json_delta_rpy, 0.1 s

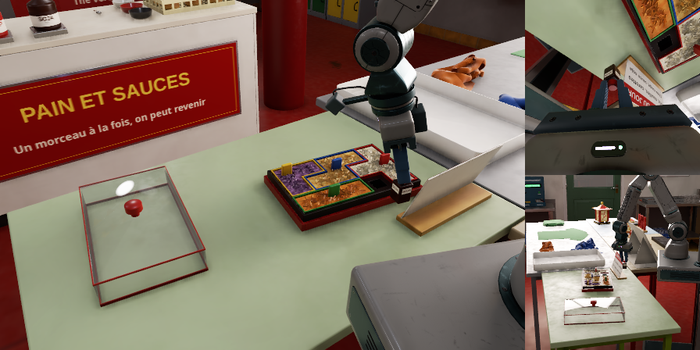R 372 46 147, -11 -25 -96, 93 -36 -1, 17. Base. Camera -152 379 536, 82 -14 -56, -19 -98 -2

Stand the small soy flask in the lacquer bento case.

{"arm": {"position": {"x": 22.6, "y": -4.5, "z": 0.4}, "rotation": {"roll": 0.1, "pitch": 0.0, "yaw": 0.4}, "grip": 0.01}}
